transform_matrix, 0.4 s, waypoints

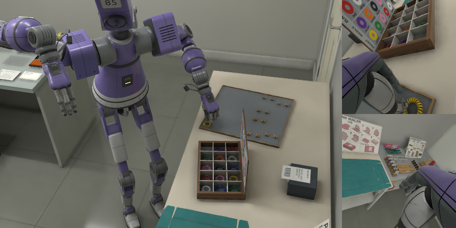R 431 -321 572, 0 0 -100, 100 0 0, 96, tips 15 -12 123, 21 106 124, 4 106 125, -13 107 122. L 221 334 50, 0 0 -100, -100 -6 0, 4, tips 15 -33 124, 16 -61 125, 7 -43 74, -10 -40 66. Base. Camera 1574 -434 1397, -71 30 -64, 43 90 -6
right matrix: -0.001 1.000 0.000 0.431 1.000 0.001 0.002 -0.321 0.002 0.000 -1.000 0.572; gripper: 0.096; thumb: 0.015 -0.012 0.123; index: 0.021 0.106 0.124; middle: 0.004 0.106 0.125; ring: -0.013 0.107 0.122
left matrix: 0.062 -0.998 -0.001 0.221 -0.998 -0.062 -0.004 0.334 0.004 0.001 -1.000 0.050; gripper: 0.004; thumb: 0.015 -0.033 0.124; index: 0.016 -0.061 0.125; middle: 0.007 -0.043 0.074; ring: -0.010 -0.040 0.066
base: 0.000 0.000 0.000

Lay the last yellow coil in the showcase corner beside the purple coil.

right matrix: -0.001 1.000 0.000 0.431 1.000 0.001 0.001 -0.321 0.001 0.000 -1.000 0.572
left matrix: 0.063 -0.998 -0.002 0.221 -0.998 -0.063 -0.004 0.333 0.004 0.002 -1.000 0.022
